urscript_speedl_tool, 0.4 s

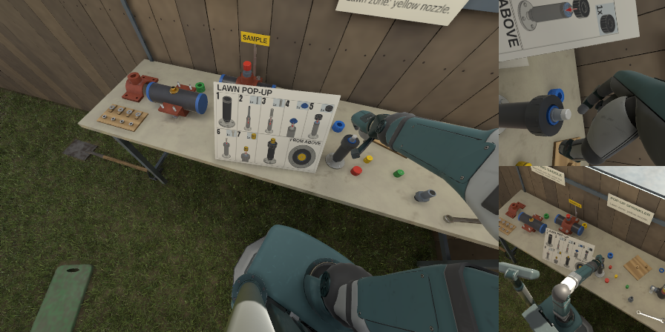R 381 481 389, 48 87 14, -22 -4 98, 29, tips 15 16 124, 16 77 125, 7 43 68. Base. Camera 658, 0 88 48, 100 0 0

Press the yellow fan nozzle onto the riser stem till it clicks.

speedl(in_tool([-0.047, -0.026, 0.152, 0.24, 0.32, 0.47]), a=5)
rq_move(174)
set_thumb([0.000, 0.000, 0.000])
set_index([-0.003, -0.002, 0.001])
set_middle([0.000, 0.001, 0.008])
set_base([0.000, 0.000, 0.000])
